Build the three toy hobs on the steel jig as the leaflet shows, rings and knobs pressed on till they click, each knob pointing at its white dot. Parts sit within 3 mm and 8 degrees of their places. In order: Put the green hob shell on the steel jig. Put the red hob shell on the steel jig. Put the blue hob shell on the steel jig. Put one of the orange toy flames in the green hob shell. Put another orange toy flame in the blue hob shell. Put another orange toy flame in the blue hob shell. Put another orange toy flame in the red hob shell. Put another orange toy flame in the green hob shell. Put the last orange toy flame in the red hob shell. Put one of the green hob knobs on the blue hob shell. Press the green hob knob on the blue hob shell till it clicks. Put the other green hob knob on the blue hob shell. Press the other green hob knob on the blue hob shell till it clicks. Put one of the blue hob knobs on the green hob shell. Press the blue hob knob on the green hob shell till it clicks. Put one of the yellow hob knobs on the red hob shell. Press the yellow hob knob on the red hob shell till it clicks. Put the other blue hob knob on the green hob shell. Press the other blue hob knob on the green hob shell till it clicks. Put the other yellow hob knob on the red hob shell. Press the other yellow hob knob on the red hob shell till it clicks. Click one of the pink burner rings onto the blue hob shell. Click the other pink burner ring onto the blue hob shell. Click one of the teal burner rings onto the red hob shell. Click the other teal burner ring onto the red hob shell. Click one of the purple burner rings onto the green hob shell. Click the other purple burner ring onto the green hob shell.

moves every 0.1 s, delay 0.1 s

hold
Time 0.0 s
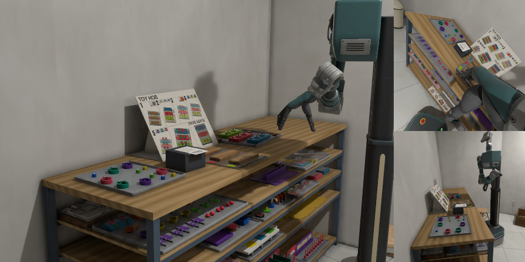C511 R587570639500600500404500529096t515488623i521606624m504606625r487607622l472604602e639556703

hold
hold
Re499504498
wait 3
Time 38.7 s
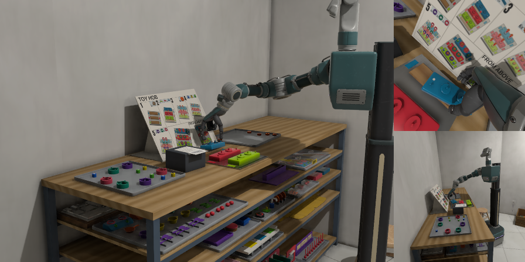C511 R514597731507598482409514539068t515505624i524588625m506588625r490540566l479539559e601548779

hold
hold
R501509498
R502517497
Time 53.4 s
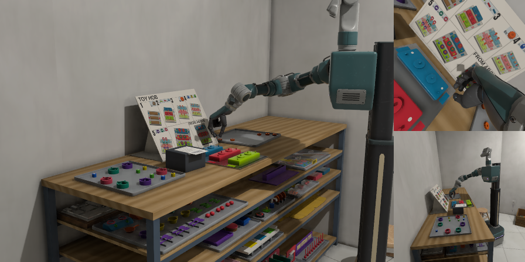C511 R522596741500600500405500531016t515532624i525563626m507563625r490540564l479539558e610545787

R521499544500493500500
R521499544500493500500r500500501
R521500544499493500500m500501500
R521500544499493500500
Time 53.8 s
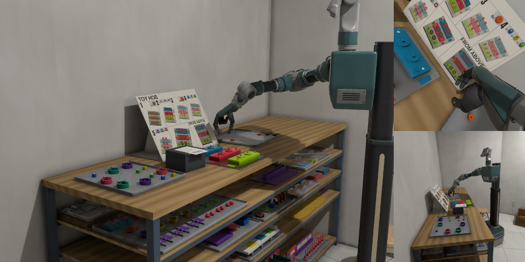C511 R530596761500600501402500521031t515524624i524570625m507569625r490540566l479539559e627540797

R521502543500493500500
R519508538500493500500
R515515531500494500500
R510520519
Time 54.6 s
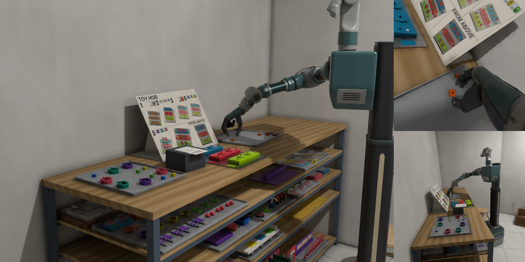C511 R541605785500600500400500507031t515523624i524570625m507570625r490540566l479539559e644537802

hold
R501505498
R501511498
R501513498e496502499
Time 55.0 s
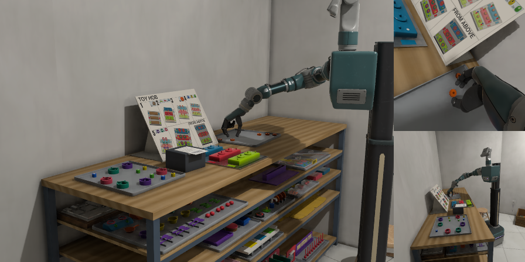C511 R541607784500600500400500507031t515523624i524570625m507570625r490540566l479539559e644537802

R501510499
R501505499
hold
hold
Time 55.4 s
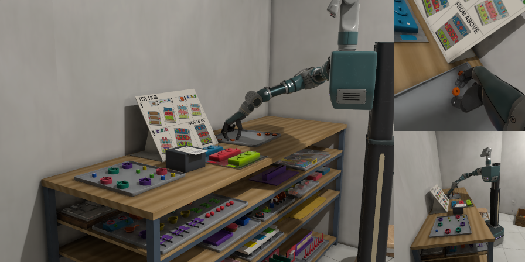C511 R542610785500600500400500507031t515523624i524570625m507570625r490540566l479539559e643538802

Rt500502500i500498500m500498500
Rt500505500i500496500m500496500
Rm500496500
Rt500504500i500496500m500496500
Rt500504500i500496500m500496500
Ri500496500m500496500
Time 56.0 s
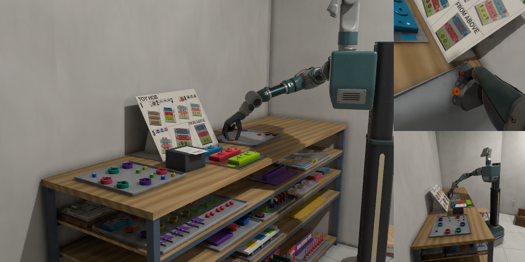C511 R542610784500600500400500507022t515528624i524566625m507566625r490540566l479539559e643538802

Rt500503500i500496500m500495500
Rt500499500i499500500m500495500
Rt500502500i500499500m500500499
Rt500508498i499498499m500499499r500500498l500500498
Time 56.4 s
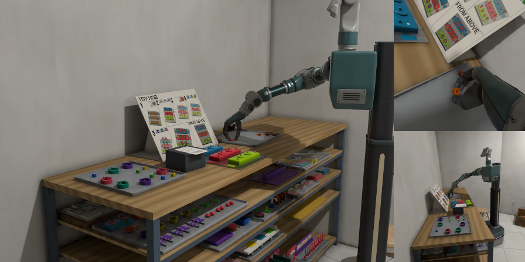C511 R542610784500600500400500507018t515529625i524563625m507561626r490540566l479539559e643538802

R501497499t500507498m500500499r500500497
R500486499t500505499m500498500l500500497
R500474496i500497499r500500497
R500467487500499500500l501501498
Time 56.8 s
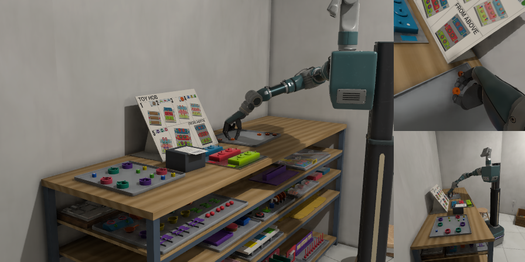C511 R542608785500600500400500507017t515531624i523563625m507562625r490540563l479539557e644537802

R500468475500497500500r500501498l500501498
R500479460500497500500
R500492449500497500500
R501499445500497500500e482507496
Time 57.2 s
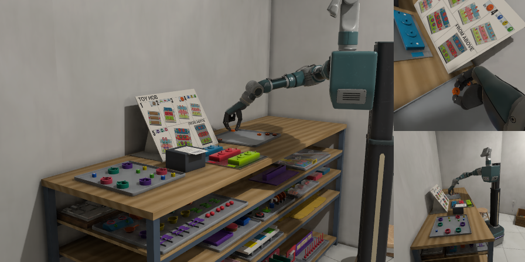C511 R541596775500600500400500504017t515531624i524563625m507562626r490541561l479540555e643535802

R501499445500497500500t501506499m499497499r499500499e478508494
R500499445500496500500t501507498i499497499l500500499e475510492
R500500444500496500500t501508498i499496499m500496498r500501498l500501498
R501500444500497500500t501506498
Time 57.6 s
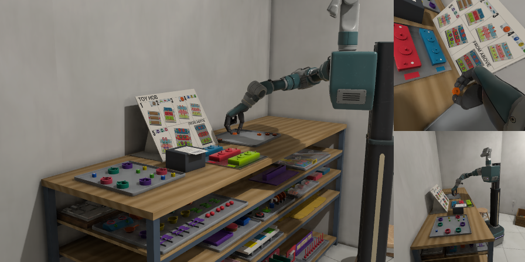C511 R541596752500600500400500499016t515531624i524563625m506562625r490541560l478540554e634539800

R501499444500497500500t500505499i500497500m500498499l501500500
R500499445500497500500
R500500445500497500500r500500501e465512479
R501500445500496500500e464510476
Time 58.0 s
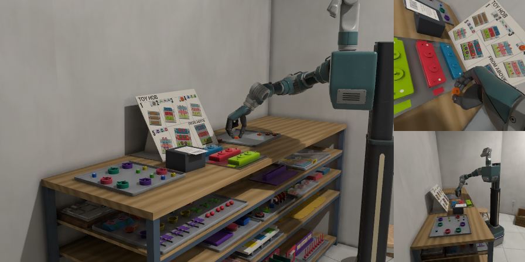C511 R541596728500600500400500495016t516531624i524563626m506561625r490542559l479541553e620545793

R501499444500496500500
R501499444500497500500
R500500445500497500500
R500501447501497500500e468510465
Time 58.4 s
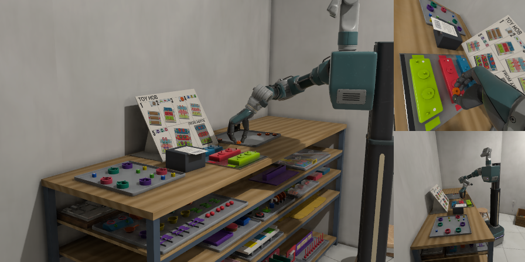C511 R541596705500600500401500490016t515531625i524563626m506561625r490542559l479541554e605551781

R501503450501497500500e472509465
R501508462e482509473
R501513476499499500500e492509483
R501510489
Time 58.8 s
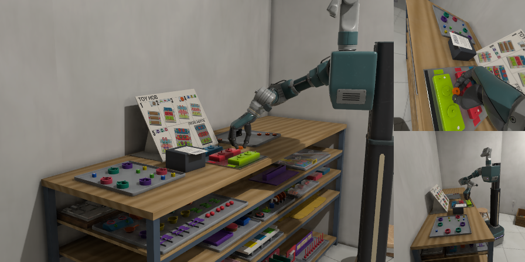C511 R541598684500600501401500486016t515531625i524563626m506561625r490542559l479541554e593555767

R501504496
hold
hold
hold
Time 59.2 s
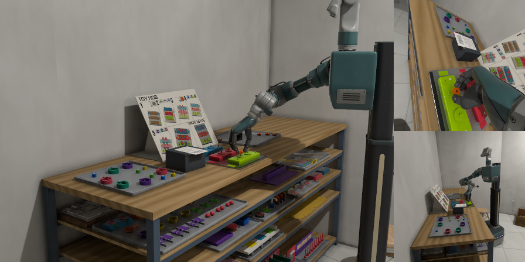C511 R541601682500600500401500485016t515531625i524563626m506561625r490542559l479541554e592557765

hold
hold
R501500500
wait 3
R500500499501498500500
R501501499501497500500
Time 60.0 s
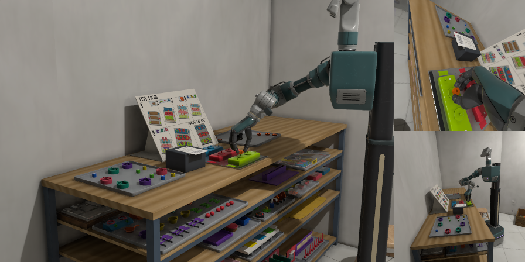C511 R541601682500600500401500485016t515531625i524563626m506561625r490542559l479541554e593557765

R501502499
R501503499
R501504499
R501504499
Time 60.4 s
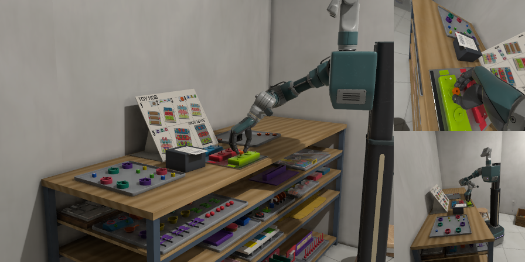C511 R541601682500600500402500483016t515531625i524563626m506561625r490542559l479541554e593557765

R501504499
R501505499
hold
hold
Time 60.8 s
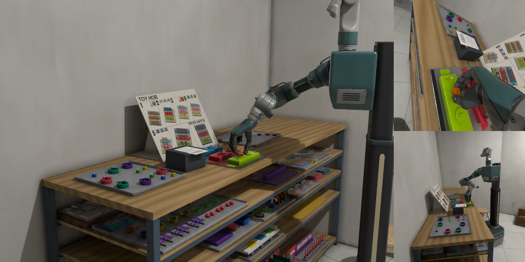C511 R541603682500600500402500483016t515531625i524563626m506561625r490542559l479541554e593558765

hold
Rt500503499i500498499m500499500
Rt500499500i500499500m500499500
R500499499i500501500m500501500
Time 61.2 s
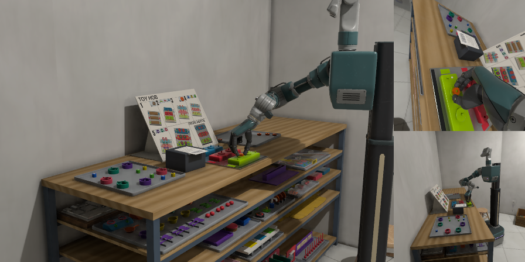C511 R542604682500600500401500483016t515531625i524563626m506562625r490542559l479541554e593558765

Rt500499500i500502500m500502500
Rt500498500i500503500m500503500
R501500498t500497500i500503500m500503500
Rt500495500i500506500m500506500r500500502l500500502
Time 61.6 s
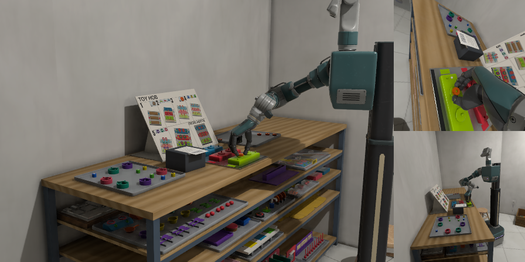C511 R541603682500600500401500483020t515529625i524565626m506564625r490542559l479541554e593558765

Ri500504500r500499504
Rr500499504
Rr500498503l500500502
Rr500500502
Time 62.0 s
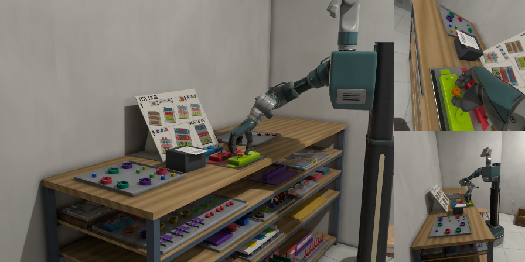C511 R541604682500600500401500483030t515524625i524570626m506569625r490541563l479541556e593558765

Rr500500502l500500502
hold
hold
Rl500499501
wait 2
Rl501500501
R501493500
R501480500
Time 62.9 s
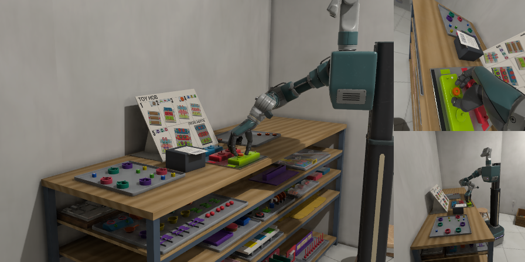C511 R541604682500600500402500483031t515524625i524570626m506570625r490541566l478539559e593558765

R504477512500502500500
R509485531500504500500l500499500e516489527
R514495547500506500500e529490538
R516499552500506500500e536491540
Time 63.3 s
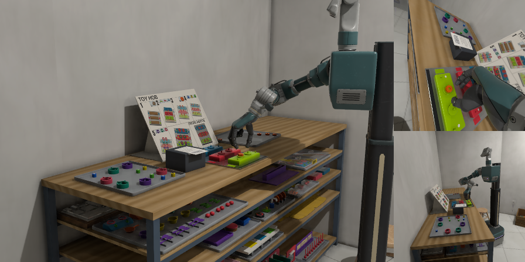C511 R543596688500600500401500485031t515524625i524570626m506570625r490541566l479539559e596554771

R516500552500506500500e540490538
R515500551500506500500e542488536
R515500551500506500500e545486533
R516500551501506500500e546483530
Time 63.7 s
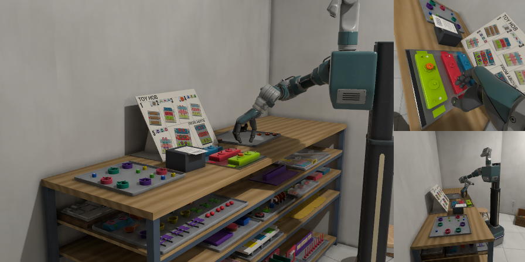C511 R550596711500600500400500495031t515524625i524570626m506570625r490541566l479539559e612550787

R516499551501506500500
R515500552500506499500
R515500552500506499500
R515499552500506500500
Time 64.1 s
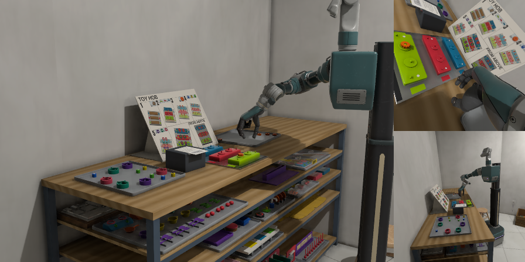C511 R556596734500600500400500503031t515524625i524570626m506570625r490541566l479539559e633542799

R516499551500506500500
R516500552500506500500
R515500552500506500500
R515499551501506500500
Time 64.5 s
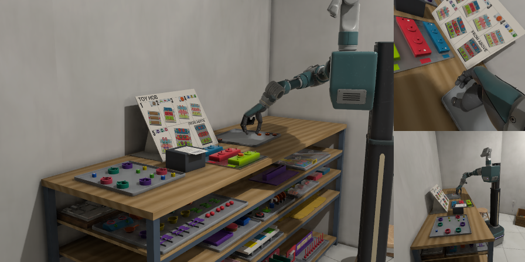C511 R563596757500600500401500512031t515524625i524570626m506570625r490541566l479539559e653533803

R516499551501506500500
R516500551500506500500
R515500552500506500500
R515499552500506500500
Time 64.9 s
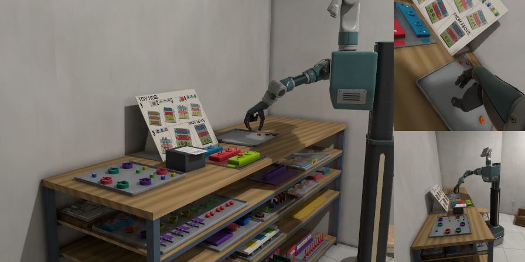C511 R569596779500600500402500521031t515524625i524570626m506570625r490541566l479539559e668525803

R516499551500506500500
R516499551501506500500
R515503550501506500500
R514509546500506500500
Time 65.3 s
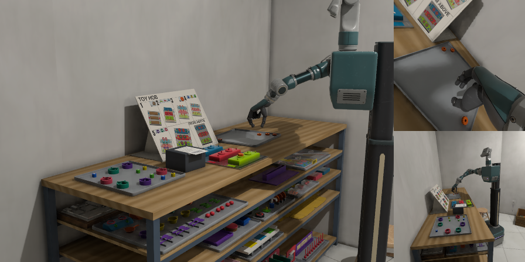C511 R576596802500600500404500529031t515524625i524570626m506570625r490541566l479539559e677519801

R511516535500505500500
R507521520501503500500
R503519507
hold
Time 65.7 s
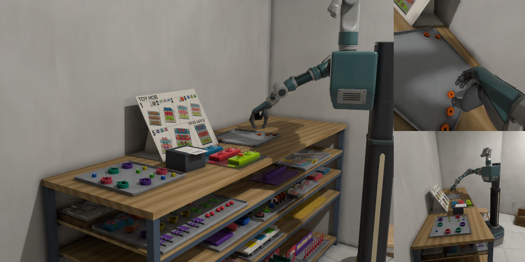C511 R580603818500600500407500536031t515524625i524570626m506570625r490541566l479539559e677519801

R501501499
hold
R501500498500501500500
hold
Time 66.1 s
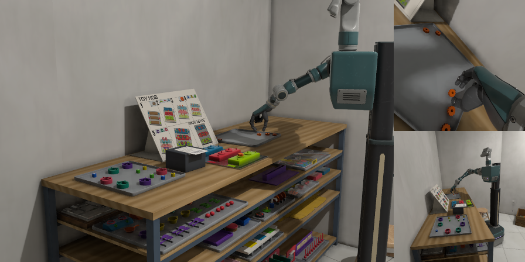C511 R580605818500600500407500536031t515524625i524570626m506570625r490541566l479539559e677519801

hold
hold
R500505499
R500511498
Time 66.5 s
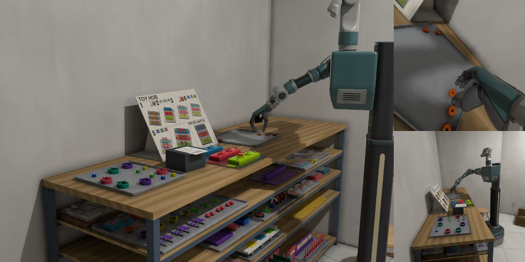C511 R580605818500600500407500537031t515524625i524570626m506570625r490541566l479539559e676519801

R501513498
R501510498
R501505498
hold
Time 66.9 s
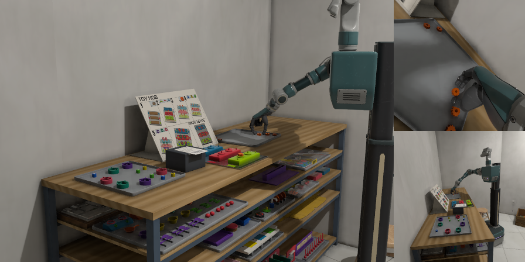C511 R580610818500600500407500537031t515524625i524570626m506570625r490541566l479539559e675521802

hold
Rt500506500i500494500m500495500
hold
Rt500506500i500494500m500495500
Rt500505500i500493500m500495500
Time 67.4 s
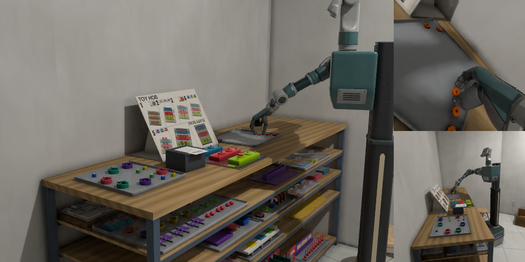C511 R580610818500600500407500537023t515528625i524566626m506566625r490541566l479539559e675521802

Rt500504500i500493500m500495500
Rt500500499i500497499m500495500
Rm500494500
Rt500505499i499495499m500499499
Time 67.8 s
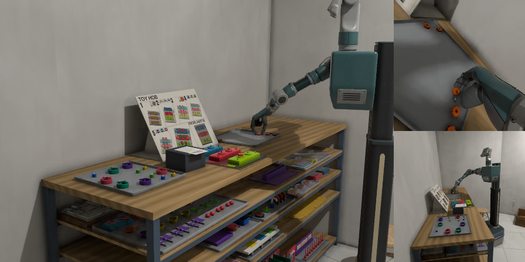C511 R580610818500600500407500537016t515530625i525563626m506561626r490541566l479539559e675521802

Rt501510498i499493499m500499499r500500498l500501498
Rt501511498r500500497l501500497
R500494499m500497498l501500497
R500481499r500500497l501500498
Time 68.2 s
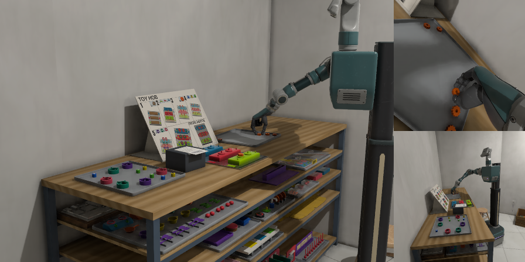C511 R580610818500600500407500537015t514531625i524561626m506560626r490541564l479539558e675521802

R496469493r500500497l500500498
R489465482t501507498m500498499l500500498
R481472471r499501498l500501498
R473486462
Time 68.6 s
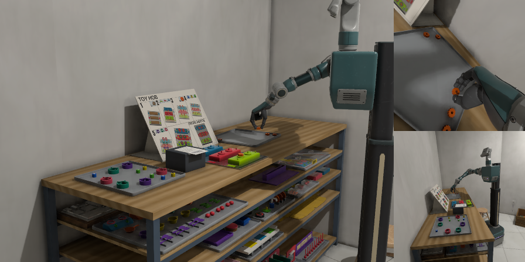C511 R578600815500600500407500537015t514531625i525561626m506560625r491540561l479539555e677519801

R469496455m500498500
R467500453e469518506
R467499453e464518504
R468499453t502509498e461518502
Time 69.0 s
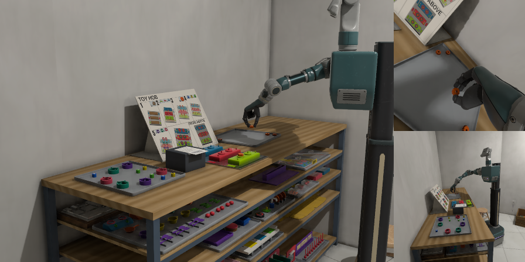C511 R566596798500600500407500537015t514531624i525561626m507560625r490541560l479540554e667525803

R469500453t502508499
R469499454
R469499453
R468500453
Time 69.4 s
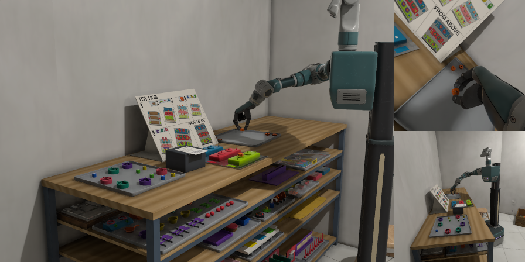C511 R552596778500600500407500537015t514531625i525561626m507560626r490541560l479540554e649533803

R468500453e452517487
R468499454e452514484
R468499454501500501500e453512481
R469500454
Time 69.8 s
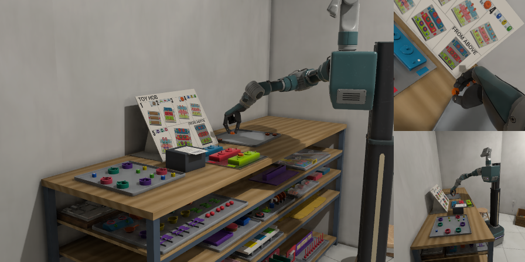C511 R538596759500600500407501537015t514531625i525561626m507560626r490541560l479540554e629541798

R469499454
R469499453t503508498
R469500454e457507468
R469501455e461505467
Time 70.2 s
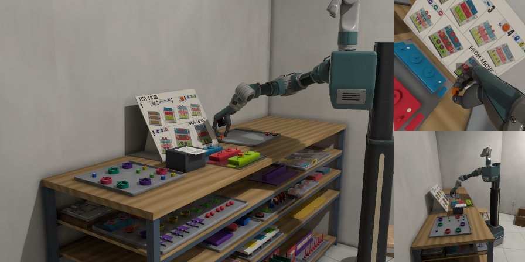C511 R524596739500600500407500537015t515531625i525561626m507560626r490541560l479540554e609546786

R474504462e469505470
R483509473
R491510485
R497506493r500501499
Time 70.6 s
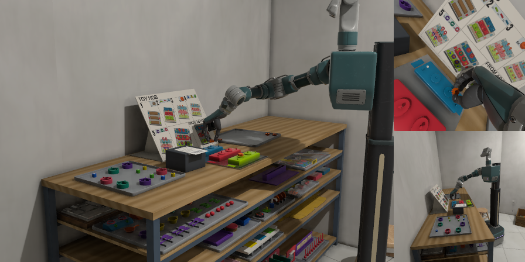C511 R513598723501600500407500537015t515531625i525561626m507560625r490541560l479540554e595548774

hold
hold
hold
R501501500497506499500
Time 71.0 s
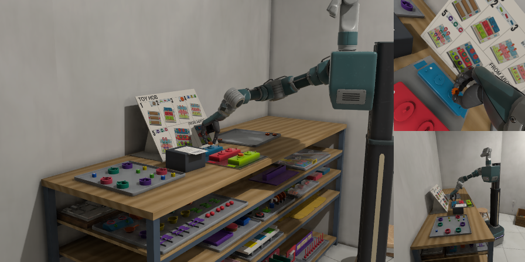C511 R512600722500600500407500537015t515531625i525561626m507560625r490542559l479540554e594549772

R502502501495511497500
R502502501496508497500
R501502500
R501503499500501500500
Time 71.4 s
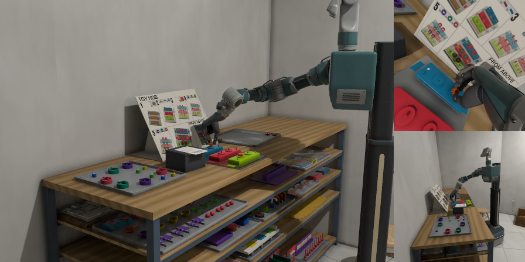C511 R512601722503600495411505546015t515531625i525561626m507560625r490542559l479540554e594551771

R501504499
R500504499
R500504499
hold
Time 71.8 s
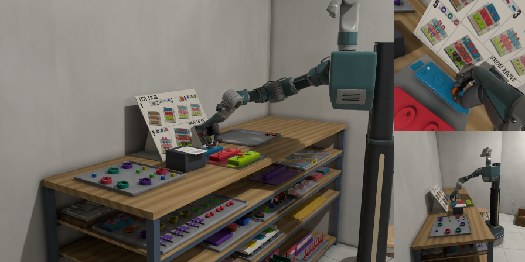C511 R512603722503600495412505547015t515531625i525561626m507560625r490542559l479540554e594551771

R501501499
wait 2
Rt501504499i499497499m500499499
Rt500499500i500499500m500499500
R501499499i500501500m500501500
Rt500499500i500502500m500502500
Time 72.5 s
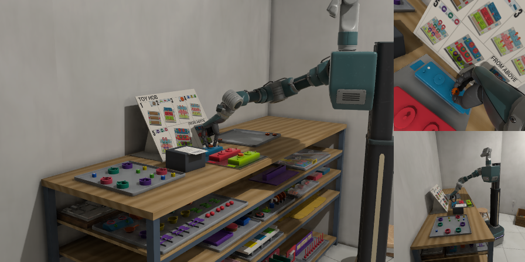C511 R512603722503600495412505547017t515529625i525562627m507560625r490542559l479540554e594552771

Rt500498500i500503500m500503500
Rt500497500i500503500m500504500
Rt500493499i500508499m500508500r500500502l500500502
Rt500495499i499506499m500507500r500498503l500499504
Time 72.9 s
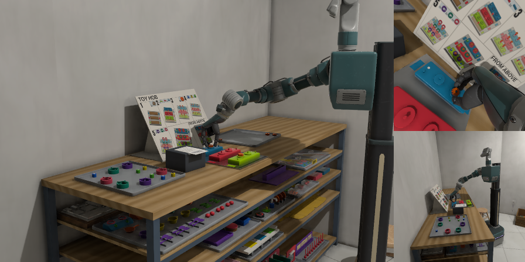C511 R512603722503600495412505547023t515527625i525565626m507564625r490542559l479540554e594552771

Rt500498499r500498504
Ri499500500r500498503l500499504
Rr500500502l500500502
Rr500500502
Rl501500501
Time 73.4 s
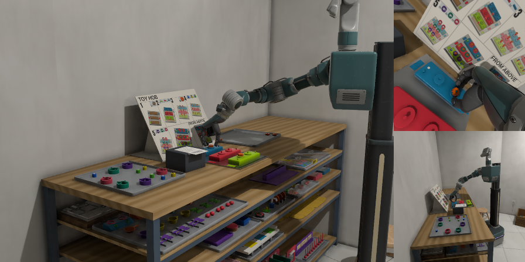C511 R512603722503600495412505547031t515524624i524570626m507570625r490540564l478539559e594552771

Rr500500502
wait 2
R502493499502500501500
R503480499505500502500
R515477502505501503500
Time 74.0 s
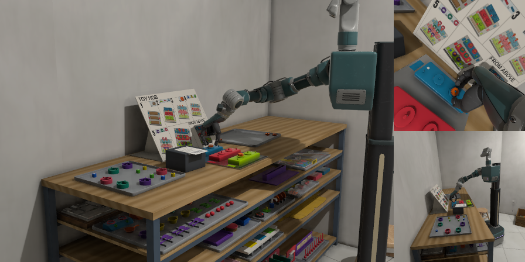C511 R512601723502600497412503547031t515524624i523570626m507570625r490540566l479539560e594551771

R535486509503502502500e517494521
R551496515501503500500e528498529
R555499516500503499500e533501529
R550500521500504499500e535499528
